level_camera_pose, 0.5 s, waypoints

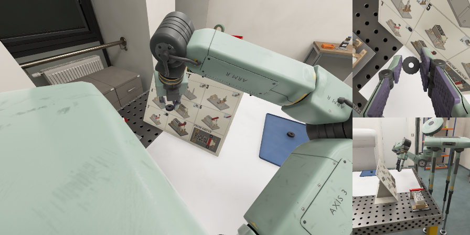R -25 274 387, -8 89 45, 98 -1 18, 29. Base. Head 52 41. Camera 493, 0 66 75, 100 0 0
R494568347492589545598499518029 B500500500 E500500

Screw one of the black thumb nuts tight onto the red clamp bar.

R453581355478589540588500548020
